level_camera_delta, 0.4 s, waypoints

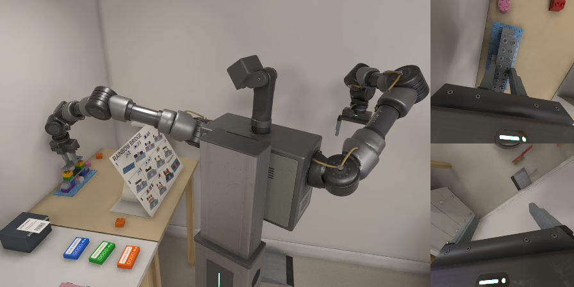R 607 556 1194, 0 100 0, -83 0 56, 110. L -663 713 1217, 3 98 21, 99 0 -15, 31. Base. Camera 833, 1 45 89, 100 -1 0

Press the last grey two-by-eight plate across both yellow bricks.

R501500500 L501503500499501501469 B500500500
